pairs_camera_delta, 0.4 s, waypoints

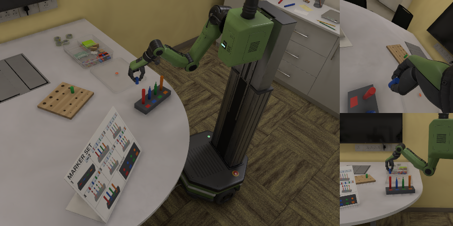R -185 -191 1687, -8 71 70, -99 2 -13, 12, tips 15 31 124, 24 58 126, 6 58 125, -10 43 56. Base. Camera 1247, 8 -71 -70

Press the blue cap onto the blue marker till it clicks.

position x=-1 y=+1 z=+0 rotation rx=+0.0 ry=+0.1 rz=-0.1 grip=-12 thumb thumb_x=+1 thumb_y=+14 thumb_z=-4 index index_x=-2 index_y=-7 index_z=-2 middle middle_x=-1 middle_y=-7 middle_z=-3 ring ring_x=+0 ring_y=+0 ring_z=+0 | base forward=-70 left=-2 turn_left=+2.9
